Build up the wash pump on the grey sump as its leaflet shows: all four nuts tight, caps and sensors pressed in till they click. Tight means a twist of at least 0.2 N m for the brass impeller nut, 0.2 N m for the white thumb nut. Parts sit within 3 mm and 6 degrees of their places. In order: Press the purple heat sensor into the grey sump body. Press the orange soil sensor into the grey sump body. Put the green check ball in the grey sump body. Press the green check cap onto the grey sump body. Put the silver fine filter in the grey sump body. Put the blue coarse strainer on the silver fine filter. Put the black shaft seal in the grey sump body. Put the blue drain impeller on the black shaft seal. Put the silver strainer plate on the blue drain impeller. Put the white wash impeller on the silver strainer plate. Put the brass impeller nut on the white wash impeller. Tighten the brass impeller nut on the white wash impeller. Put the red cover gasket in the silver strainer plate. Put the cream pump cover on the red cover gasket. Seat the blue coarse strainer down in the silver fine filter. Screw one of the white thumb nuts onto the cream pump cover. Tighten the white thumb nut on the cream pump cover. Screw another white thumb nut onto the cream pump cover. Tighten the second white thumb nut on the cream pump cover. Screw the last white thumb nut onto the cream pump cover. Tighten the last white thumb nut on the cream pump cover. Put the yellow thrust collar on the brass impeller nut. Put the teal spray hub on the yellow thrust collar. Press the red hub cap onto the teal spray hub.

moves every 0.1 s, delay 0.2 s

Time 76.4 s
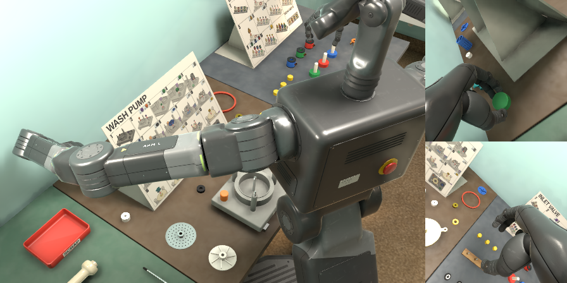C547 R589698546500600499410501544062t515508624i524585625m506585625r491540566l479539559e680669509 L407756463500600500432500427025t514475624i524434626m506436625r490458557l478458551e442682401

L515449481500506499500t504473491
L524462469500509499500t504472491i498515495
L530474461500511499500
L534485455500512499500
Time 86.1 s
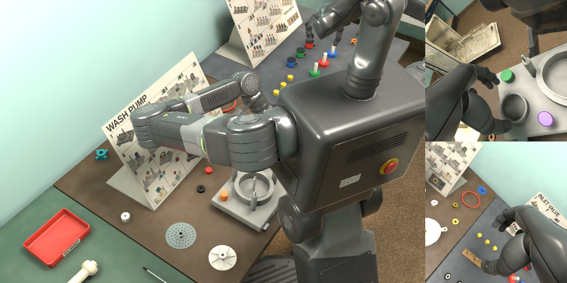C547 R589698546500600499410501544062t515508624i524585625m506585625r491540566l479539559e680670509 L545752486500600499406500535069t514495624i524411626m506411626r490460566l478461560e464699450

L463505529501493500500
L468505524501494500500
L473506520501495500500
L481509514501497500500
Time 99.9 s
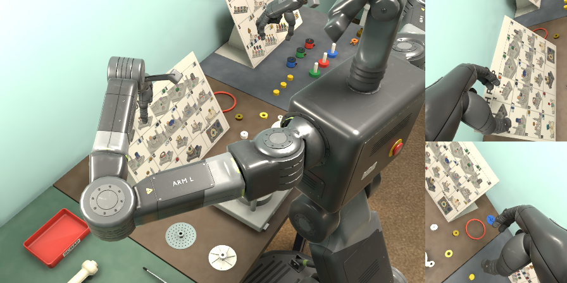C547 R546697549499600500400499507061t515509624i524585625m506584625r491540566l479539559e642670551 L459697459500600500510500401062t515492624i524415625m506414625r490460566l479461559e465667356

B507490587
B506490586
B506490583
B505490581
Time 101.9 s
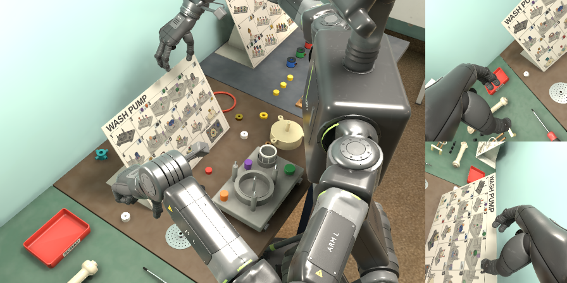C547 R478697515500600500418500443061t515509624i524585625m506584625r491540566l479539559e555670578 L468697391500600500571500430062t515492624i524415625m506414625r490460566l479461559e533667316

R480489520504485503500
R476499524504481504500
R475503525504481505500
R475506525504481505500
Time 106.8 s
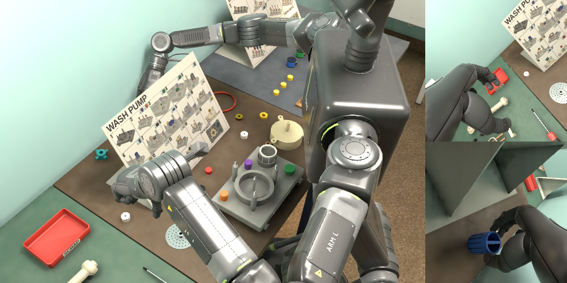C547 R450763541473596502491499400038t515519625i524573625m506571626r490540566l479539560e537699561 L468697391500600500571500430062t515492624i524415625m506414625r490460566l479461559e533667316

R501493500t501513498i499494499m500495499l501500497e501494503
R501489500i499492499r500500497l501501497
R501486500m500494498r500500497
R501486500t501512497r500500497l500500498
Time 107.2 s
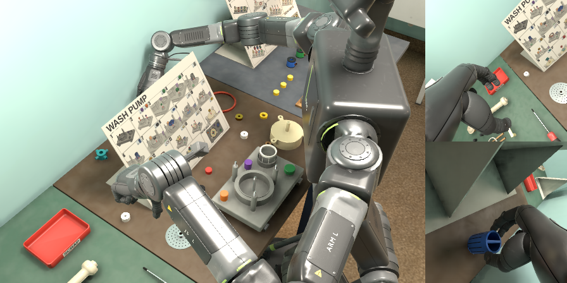C547 R450761541473596502491499400035t515522624i524573625m506571625r490540563l479539556e537697562 L467697391500600500571500430062t515492624i524415625m506414625r490460566l479461559e533667316

R501485500t501513497r500500497l500500498
R501490500i499492498l500500498
R501495500t501514497r500501497l500501498
Rm500494498l500501498
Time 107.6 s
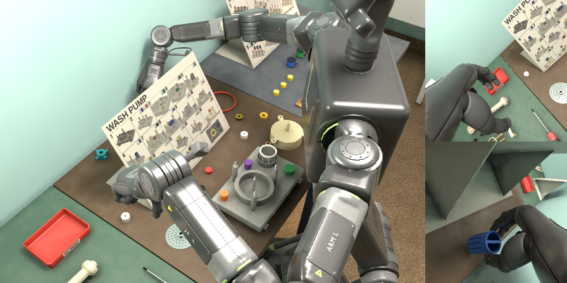C547 R451756541473596502491500400035t515522624i524572626m506571625r491540559l479540554e538695563 L468697391500600500571500430062t515492624i524415625m506414625r490460566l479461559e533667316

Rt501515497
R501496500r499501499l500501499
R501483500i499491498l500501499
R501467500t501516496m500493498r499501499
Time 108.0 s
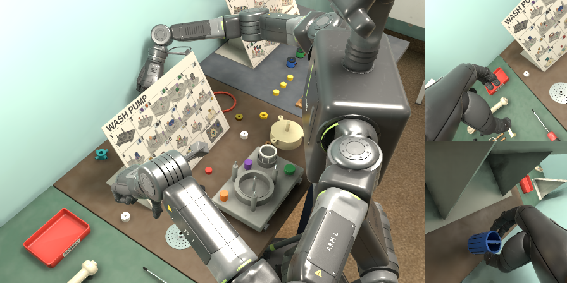C547 R451756541473596502491499400035t515522624i524572625m506571625r490541557l478541552e538695563 L467697391500600500571500429062t515492624i524415625m506414625r490460566l479461559e533667316

R501453500r500502499
R501446499t501517496
R501441500e501475509
R501440500
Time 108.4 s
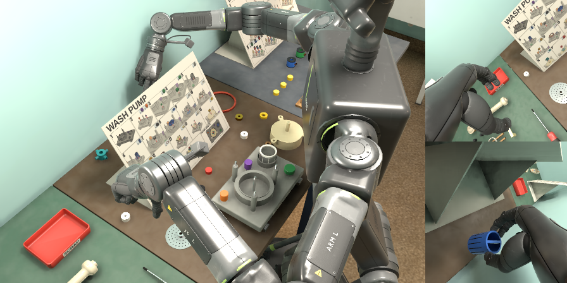C547 R451739541472596502490500400035t515522624i524572625m506571625r490543556l478542551e539689566 L468697391500600500571500430062t515492624i524415625m506414625r490460566l479461559e533667316

R501441500500500500500
R501442499
R501441500
R502440499
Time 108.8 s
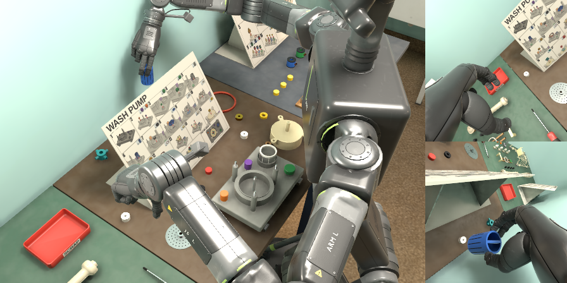C547 R451716541472596502491500400035t515522624i524572625m506571625r490543556l478542551e538680568 L467697391500600500571500430062t515492624i524415625m506414625r490460566l479461559e533667316

R503440498500497500500e488476496
R504442496500493500500e485475493
R510446489500490499500e488476493
R519453480500488499500
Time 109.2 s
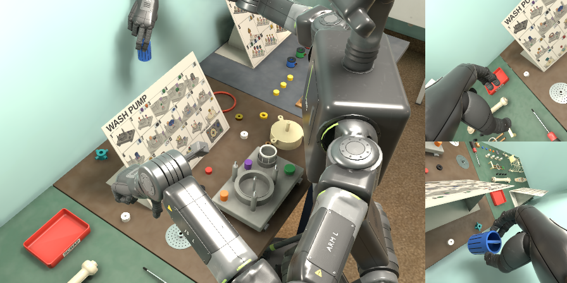C547 R451692540472596501495499400035t515522624i524572625m506571625r490543556l478542551e534671567 L468697391500600500571500430062t515492624i524415625m506414625r490460566l479461559e533667316

R528466470500487499500
R535481463500488499500
R539491459500488500500
R540497457500488500500
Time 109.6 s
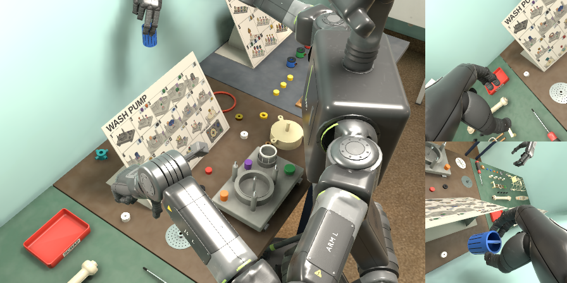C547 R461677529473596497512500401035t515522624i524572625m506571625r490543556l478542551e533666567 L467697391500600500571500430062t515492624i524415625m506414625r490460566l479461559e533667316

R539500457500487499500t503517496e506503504
R539500457499487499500e503501502
R540500456499487499500e500502500
R540500456499488499500e497503498
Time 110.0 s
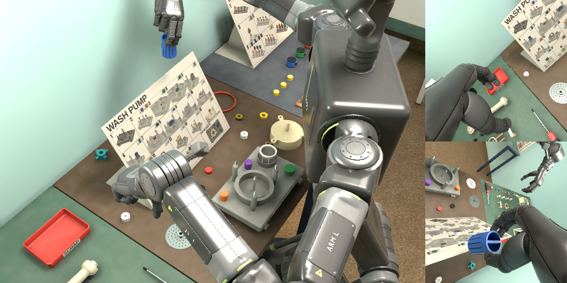C547 R477677512474596493529501404035t515522624i524572625m506571625r490543556l478542551e536667569 L468697391500600500571500430062t515492624i524415625m506414625r490460566l479461559e533667316

R540500456500487499500e495502497
R539500457499487499500
R539500457499487499500
R539501457499488499500
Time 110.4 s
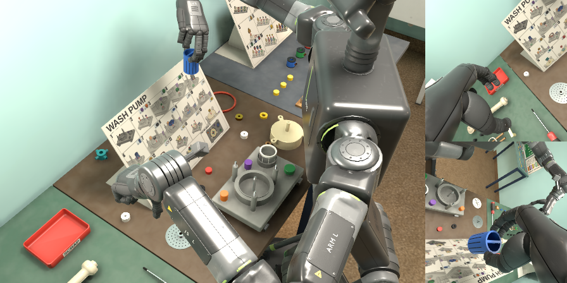C547 R493677494477597489546501411035t516522624i524572625m506571625r490543556l478542551e534668568 L468697391500600500571500430062t515492624i524415625m506414625r490460566l479461559e533667316

R538506458500488499500
R537514460500487499500t500517496i499490498
R530529467500488499500e487512488
R521542478499489499500
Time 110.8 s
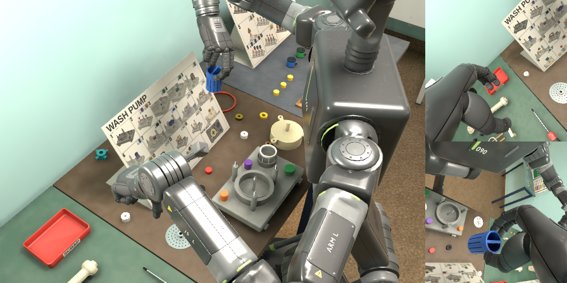C547 R508680477480597485561501421035t516522624i524572625m506571625r490543556l478542551e527669562 L468697391500600500571500430062t515492624i524415625m506414625r490460566l479461559e533667316

R511552489
R505557497499497500500
R502556501
R501555501e515524506
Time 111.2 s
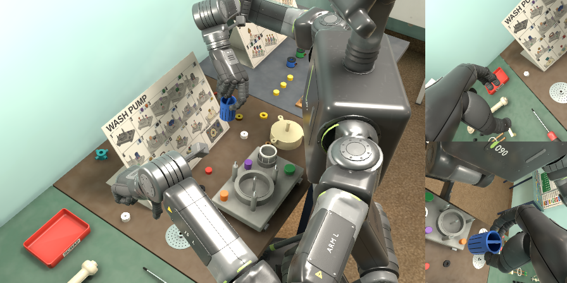C547 R514700470482597483568500427035t515522624i524572625m506571625r490543556l478542551e527679561 L468697391500600500571500430062t515492624i524415625m506414625r490460566l479461559e533667316

R501549501
R501542501
R501533501
R500525501
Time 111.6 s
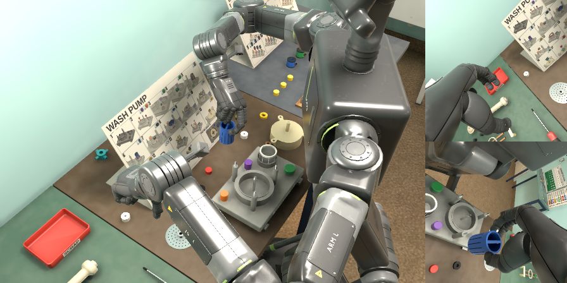C547 R514720470482597483569499427035t515522624i524572625m506571625r490543556l478542551e533689562 L468697391500600500571500430062t515492624i524415625m506414625r490460566l479461559e533667316

R501514501
hold
hold
Rt502517497
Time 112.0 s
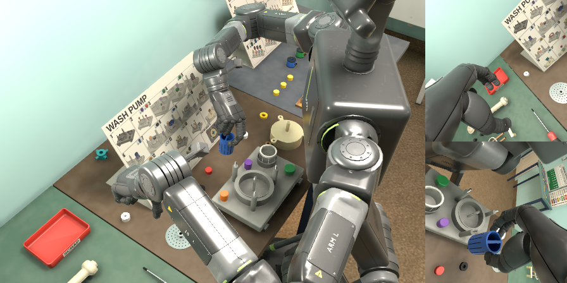C547 R514727470482597483569500427035t515522624i524572625m506571625r490543556l478542551e535692562 L468697391500600500571500430062t515492624i524415625m506414625r490460566l479461559e533667316

B499500499
B494500490
B484500473
B473500454
B465500442
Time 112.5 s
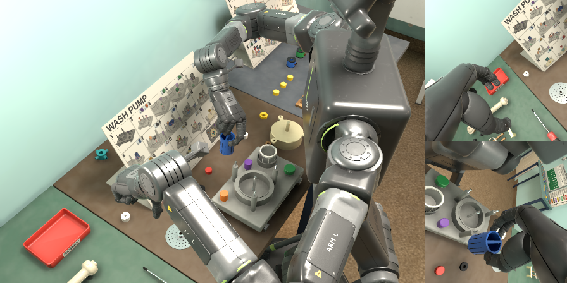C547 R515728471482597483567499426035t515522625i524572625m506571625r490543556l478542551e541692564 L467698393500600500570500428062t515492624i524415625m506414625r490460566l479461559e532667317

B460500435
B462500438
B468500447
B478500463
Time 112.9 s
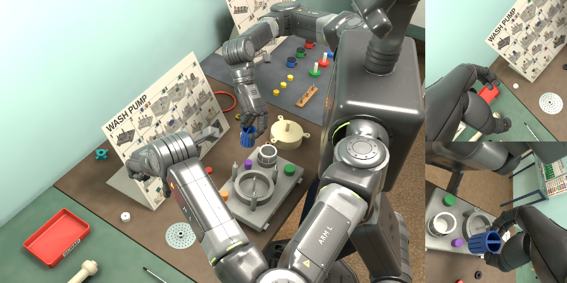C547 R536727480479597486554500416035t515522625i524572625m506571625r490543556l478542551e578692567 L476697410500600500557500418062t515492624i524415625m506414625r490460566l479461559e526667325

B489500481
hold
R496500501
hold
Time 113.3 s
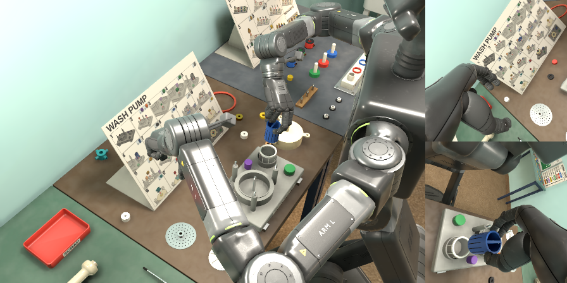C547 R548727482478597488546500411035t515522625i524572625m506571625r490543556l478542551e592692566 L482697418500600500549500413062t515492624i524415625m506414625r490460566l479461559e523667329

hold
hold
hold
hold
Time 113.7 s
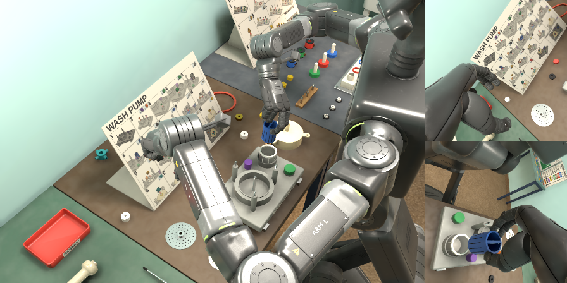C547 R546727482478597488546500411035t515522625i524572625m506571625r490543556l478542551e591692566 L480698419500600500549500413062t515492624i524415625m506414625r490460566l479461559e524667329

hold
R500508501
R501517502
R502522502
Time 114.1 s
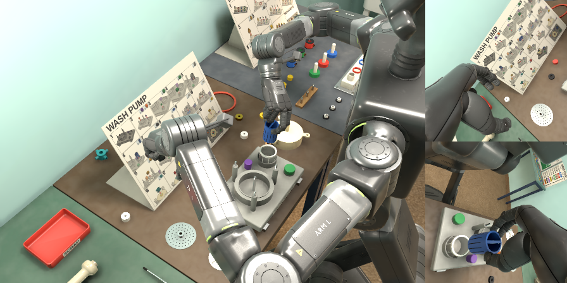C547 R546727482478597488546500411035t515522625i524572625m506571625r490543556l478542551e591692566 L480697418500600500549500413062t515492624i524415625m506414625r490460566l479461559e524667329

R502521502
R501518501
R501514500500500500500
R501508500
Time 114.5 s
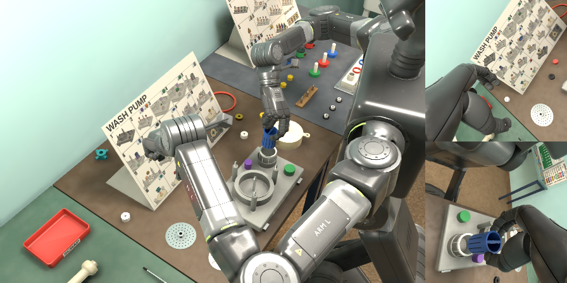C547 R546736483478597488546499411035t515522625i524572625m506571625r490543556l478542551e594696565 L480697418500600500549500413062t515492624i524415625m506414625r490460566l479461559e524667329

hold
hold
hold
hold
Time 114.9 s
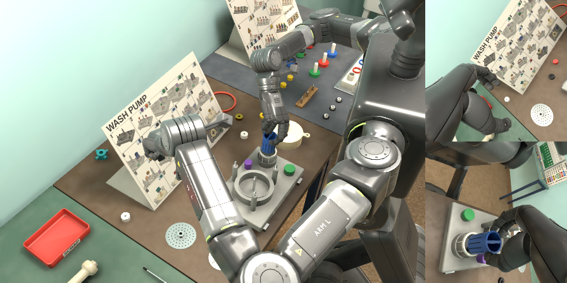C547 R546739483478597488547499411035t515522625i524572625m506571625r490543556l478542551e594697565 L480697418500600500549500413062t515492624i524415625m506414625r490460566l479461559e524667329

hold
R501500501
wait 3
R501501500501501499500
R501502499
R501502499
hold
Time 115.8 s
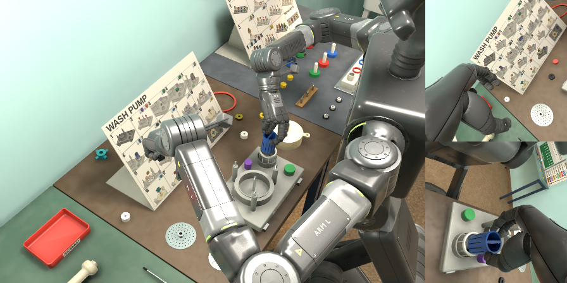C547 R547740483479597489546500411035t515522625i524572625m506571625r490543556l478542551e594697564 L480697418500600500549500413062t515492624i524415625m506414625r490460566l479461559e524667329

R501501500
R501502500
R501503500
R501502501
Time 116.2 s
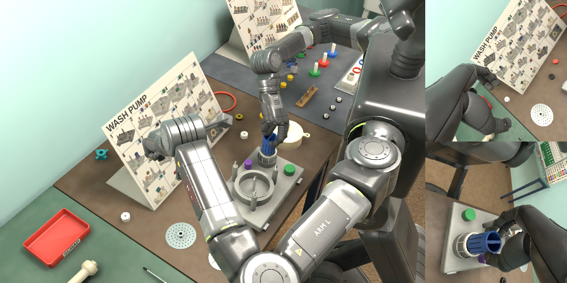C547 R547741483479597489546500411035t515522625i524572625m506571625r490543556l478542551e594697564 L480697418500600500549500413062t515492624i524415625m506414625r490460566l479461559e524667329

R501502501
R501502501
R501502500
hold
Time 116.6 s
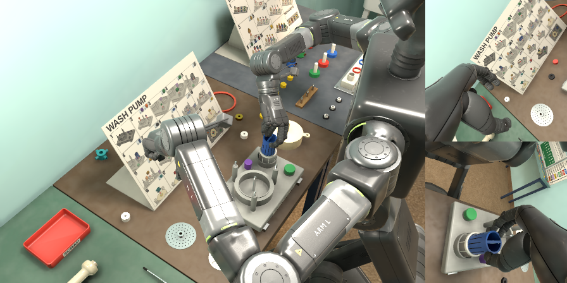C547 R547742483479597489546500411035t515522625i524572625m506571625r490543556l478542551e594698564 L480697418500600500549500413062t515492624i524415625m506414625r490460566l479461559e524667329

hold
hold
R501505500
R501512501
R501517501
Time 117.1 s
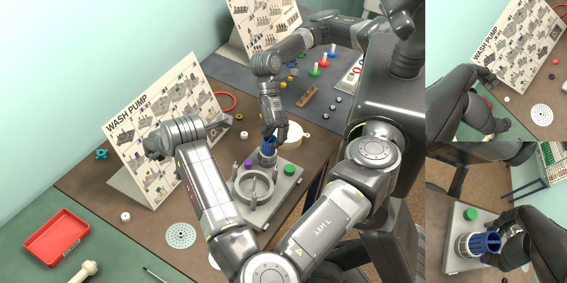C547 R547743483479597489546500411035t515522625i524572625m506571625r490543556l478542551e594698564 L480697418500600500549500413062t515492624i524415625m506414625r490460566l479461559e524667329

R501518501
R501516500
R501512500
R501507500
